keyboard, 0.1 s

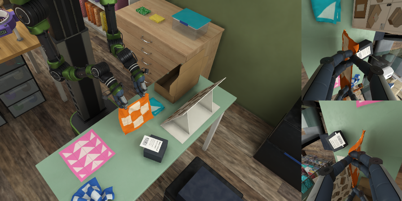R -123 946 745, 34 91 -25, -63 42 65, 0, tips 0 -5 146, 12 4 147, -12 5 148. L -25 945 839, 24 91 -35, 63 -42 -65, 0, tips 0 5 146, 12 -6 148, -12 -2 146. Base. Camera 1204, 2 77 64, 100 -2 0

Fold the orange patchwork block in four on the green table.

-
